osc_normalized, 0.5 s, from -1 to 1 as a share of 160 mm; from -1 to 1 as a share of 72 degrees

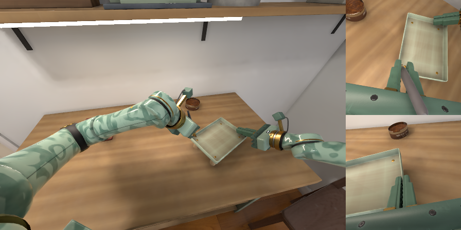R 620 -131 63, 50 73 -47, 82 -57 -1, 2. L 509 60 134, 55 -38 -75, -57 -82 0, 10. Base. Head 19 43. Camera 179 27 497, 69 24 -68, 32 -95 0

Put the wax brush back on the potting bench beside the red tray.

[-0.007, -0.014, 0.016, -0.002, -0.003, 0.000, 0.35, 0.081, 0.413, 0.184, -0.063, 0.095, 0.139, 1.00, 0.000, 0.000, 0.000, 0.000, 0.000]
